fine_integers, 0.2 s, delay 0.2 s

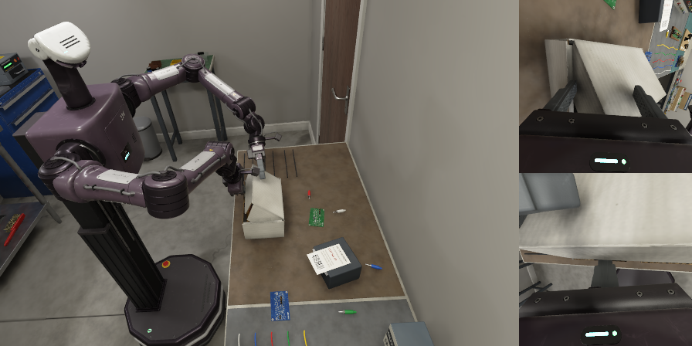R 475 34 107, 15 34 -93, 0 -94 -34, 0. L 556 72 137, 10 -70 -71, 0 -71 70, 91. Base. Camera 605 -809 929, -5 75 -66, 100 -1 -9
47523,3448,10698,-27872,413,-2124,0,55585,7226,13706,23626,512,1105,9133,0,0,0

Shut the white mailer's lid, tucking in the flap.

47788,3429,10839,-27818,461,-2243,111,55394,6472,11897,25261,237,1096,9153,16,-20,0
